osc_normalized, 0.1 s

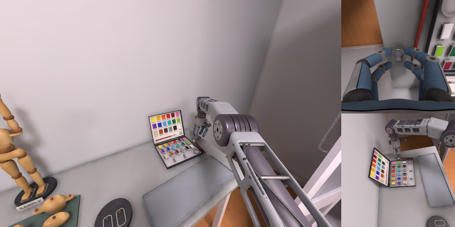R 1069 239 42, 1 0 -100, -72 70 -1, 28, tips 18 -22 147, 18 21 146, -18 22 147, -18 -22 147. Base. Head 18 24. Camera 337 219 521, 87 29 -40, 31 -95 0

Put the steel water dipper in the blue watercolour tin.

[0.000, 0.000, -0.026, 0.000, 0.000, 0.000, 0.61, 0.000, 0.006, -0.003, 0.000, -0.010, -0.003, 0.000, -0.015, -0.004, 0.000, 0.014, -0.004, 0.000, 0.000, 0.000, 0.000, 0.000]
